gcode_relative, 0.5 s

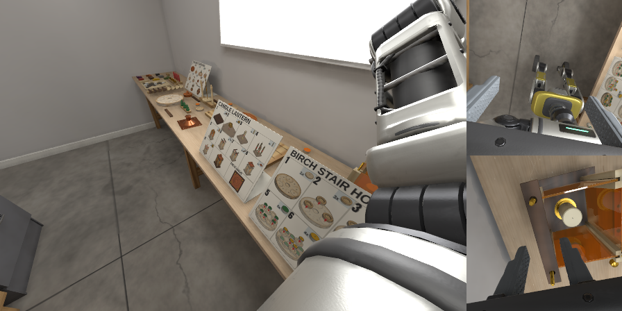R 112 -708 1050, 0 0 -100, 0 100 0, 40. L 305 152 1414, 0 0 -100, 0 -100 0, 110. Base. Head -35 40. Camera 110 -49 1372, 63 -44 -64, -57 -82 0

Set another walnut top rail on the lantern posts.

T1 G91 G1 X-0.5 Y-0.6 Z27.6
